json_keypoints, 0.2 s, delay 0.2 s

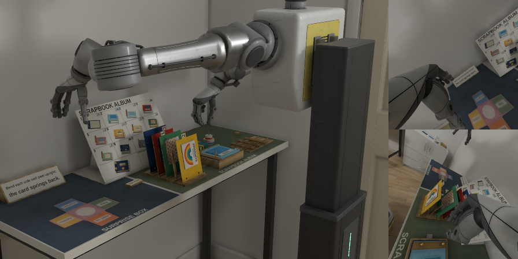R 536 -205 190, 0 -1 -100, 42 91 -1, 16, tips 16 34 134, 26 67 135, 7 66 135, -11 44 71. L 574 419 339, 0 0 -100, -100 0 0, 104, tips 9 10 133, 25 -112 135, 6 -113 135, -11 -113 131. Base. Camera -681 1415 766, 59 -75 -29, -79 -62 0
{"right": {"points": [536.8, -204.5, 310.2, 528.8, -221.6, 190.3, 544.2, -188.7, 190.1], "thumb": [15.8, 34.0, 134.4], "index": [25.5, 66.8, 135.3], "middle": [6.7, 66.2, 135.3], "ring": [-11.0, 43.6, 71.3]}, "left": {"points": [573.3, 418.9, 459.0, 511.7, 419.4, 338.8, 635.4, 419.0, 339.1], "thumb": [8.8, 9.9, 133.1], "index": [24.9, -112.5, 134.8], "middle": [6.5, -112.6, 135.3], "ring": [-11.4, -113.1, 131.3]}, "base": [0.0, 0.0, 0.000]}

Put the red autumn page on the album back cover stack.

{"right": {"points": [578.7, -135.1, 345.1, 569.0, -140.9, 225.2, 585.8, -130.2, 225.0], "thumb": [17.1, 44.7, 131.3], "index": [24.6, 60.4, 133.4], "middle": [6.7, 61.3, 133.6], "ring": [-10.4, 43.6, 70.1]}, "left": {"points": [573.9, 419.0, 458.6, 512.4, 419.4, 338.4, 636.1, 419.1, 338.7]}, "base": [0.0, -0.1, 0.000]}
